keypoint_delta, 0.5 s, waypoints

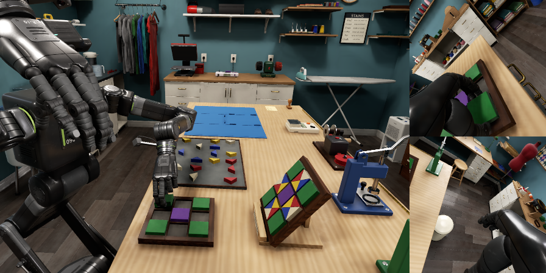R -175 123 335, 0 100 0, 91 0 -42, 96, tips 15 -12 123, 21 106 124, 4 106 125, -13 107 122, -28 104 102. L -123 499 730, 11 99 -12, 4 11 99, 48, tips 15 -15 124, 24 -78 125, 7 -78 125, -10 -43 56, -22 -42 51. Camera 540, 1 36 93, 100 -2 0

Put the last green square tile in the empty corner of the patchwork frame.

R500500499501500500501500500 L515505483473494526474510534t500501500i500499500m500499500r500500500l500500500
